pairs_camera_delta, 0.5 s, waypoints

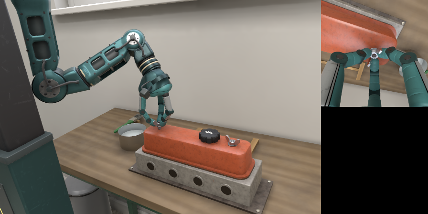R -5 42 781, 9 93 37, -70 -21 69, 11, tips 0 -15 152, 13 7 152, -10 6 152. Base. Camera 498, -10 -92 -37

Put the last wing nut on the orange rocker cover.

position x=+1 y=+9 z=+3 rotation rx=+1.1 ry=+7.8 rz=+2.9 grip=-11 thumb thumb_x=+0 thumb_y=+8 thumb_z=-4 index index_x=-7 index_y=-9 index_z=-5 middle middle_x=+5 middle_y=-6 middle_z=-3 | base forward=+0 left=+0 turn_left=+0.0
